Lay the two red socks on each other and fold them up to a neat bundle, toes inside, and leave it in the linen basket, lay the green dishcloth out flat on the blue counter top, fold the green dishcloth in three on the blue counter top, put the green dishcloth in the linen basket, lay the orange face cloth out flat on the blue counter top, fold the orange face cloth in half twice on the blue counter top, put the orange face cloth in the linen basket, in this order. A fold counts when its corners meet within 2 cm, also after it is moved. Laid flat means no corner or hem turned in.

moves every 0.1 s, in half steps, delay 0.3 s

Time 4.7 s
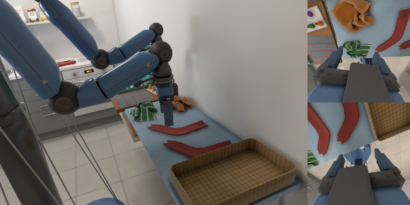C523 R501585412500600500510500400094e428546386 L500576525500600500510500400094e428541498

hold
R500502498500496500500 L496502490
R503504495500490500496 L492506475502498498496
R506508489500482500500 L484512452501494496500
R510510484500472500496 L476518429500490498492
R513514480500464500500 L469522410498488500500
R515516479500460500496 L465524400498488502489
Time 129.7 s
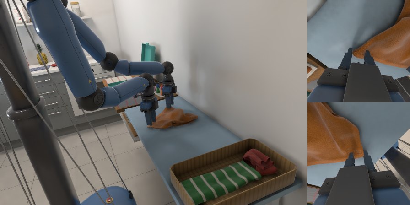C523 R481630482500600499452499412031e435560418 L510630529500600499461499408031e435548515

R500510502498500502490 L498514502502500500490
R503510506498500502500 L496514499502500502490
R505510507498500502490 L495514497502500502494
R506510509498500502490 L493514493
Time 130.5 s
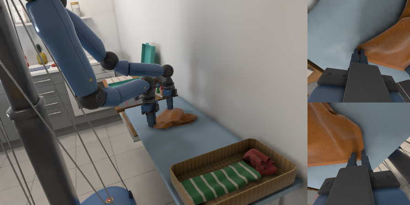C523 R483632484500600500451501413011e437559421 L510632527501600500461500408007e435548514

L495510497
hold
hold
L495510497498500502506
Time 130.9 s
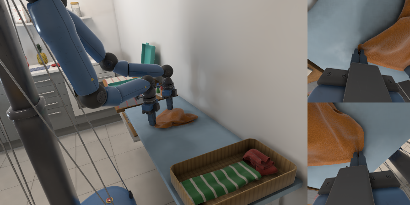C523 R483632485501600500452500412005e437559421 L509632527501600500461501408006e434549514

hold
hold
R503492495498496498500 L492494499498496500500
R509474494497490494500 L488476502497492496500
R519446493494482491500 L489450506496484490500
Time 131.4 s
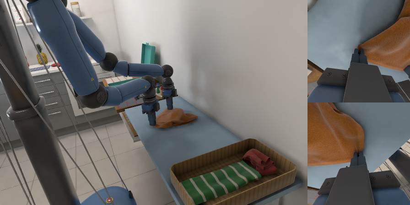C523 R483632485501600500452500412005e437559421 L509632526501600500461500408006e434548514

R528424487494476487500 L489426506496478487500
R540414483493474483500 L495414505495478483500
R550414482493474483500 L504412501495476483500
R562416482495474485500 L516414497495476485500
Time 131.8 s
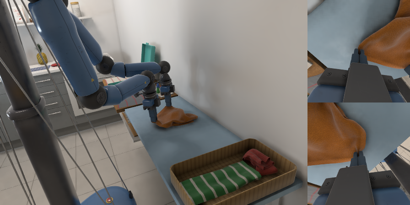C523 R487621483507600497463500407005e436560420 L507622527508600498471500404006e425553513

R570420482495476485500 L525418494497478484500
R570422484495476485500 L529422491497478484500
R570422484497476484500 L529422489499478484500
R570422484499476484500 L527422490499478484500
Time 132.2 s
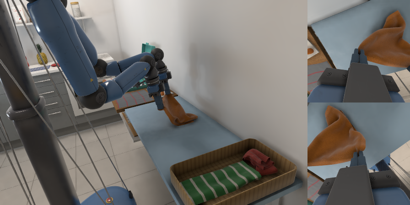C523 R500602479521598497482500402005e438559421 L510603527521598497488500401006e420555513

R568422485499476482500 L526422488499478484500
R571422486499476482500 L526422488501478484500
R571424488499476484500 L528422487502478486500
R573424490501474484500 L528424485502478486500
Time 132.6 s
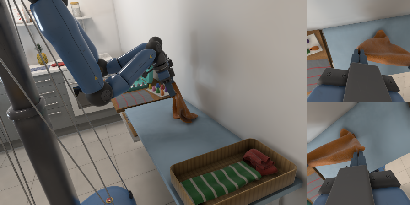C523 R516585476533594501501500400005e443558423 L516585524533594501505500400006e422555512

R573428490503474483500 L530428483503478483500
R574432492503476483500 L529434481503478483500
R568440493504476485500 L527440481504480485500
R550456494502482488500 L520456487504484489500
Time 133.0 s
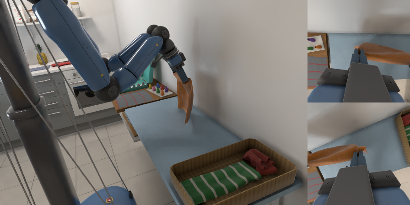C523 R532568474543590509520500402005e451555425 L522568521543590510522500402006e426553510

R532474497503488491500 L513472490503490491500
R516488499501494496500 L505488495501494496500
L500496500
R498498500
